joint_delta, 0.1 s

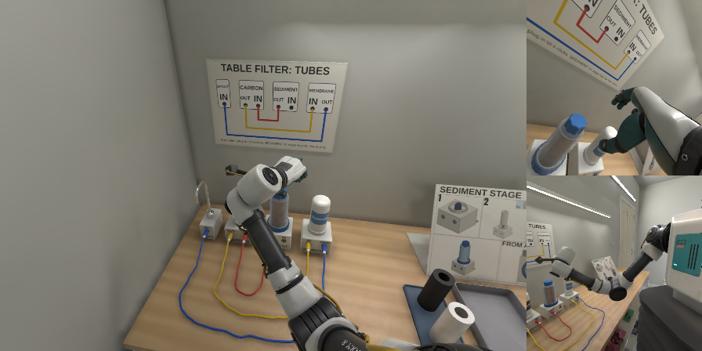R joints 28 16 96 -44 -85 52, 515 -476 303, 21 -49 -85, 32 -78 53, 72, tips 15 3 124, 24 91 126, 6 90 125, -10 40 66, -22 39 59. Torso joints 422. Base. Head -36 33. Camera 66 -56 725, 68 -49 -55, -58 -81 0

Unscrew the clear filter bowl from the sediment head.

R578486405502435527494t500504500i500498500m500498500r500500499l501499501 B500500500
